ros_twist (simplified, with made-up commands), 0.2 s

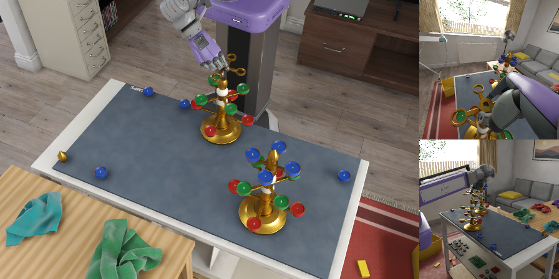R 524 263 322, -40 29 -87, 57 82 1, 10, tips 16 23 122, 15 64 123, 7 33 70, -8 29 64, -17 31 56. Base. Camera 1427 774 1163, -56 -35 -76, -53 85 0

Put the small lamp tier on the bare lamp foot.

twist: {linear: {x: -0.003, y: -0.010, z: -0.006}, angular: {x: 0.00, y: 0.00, z: 0.05}}
gripper: {position: 0.000}
thumb: {thumb_x: 0.000, thumb_y: 0.000, thumb_z: 0.000}
index: {index_x: 0.000, index_y: 0.000, index_z: 0.000}
middle: {middle_x: 0.000, middle_y: 0.000, middle_z: 0.000}
ring: {ring_x: 0.000, ring_y: 0.000, ring_z: 0.000}
little: {little_x: 0.000, little_y: 0.000, little_z: 0.000}
cmd_vel: {linear: {x: 0.000, y: 0.000}, angular: {z: 0.00}}
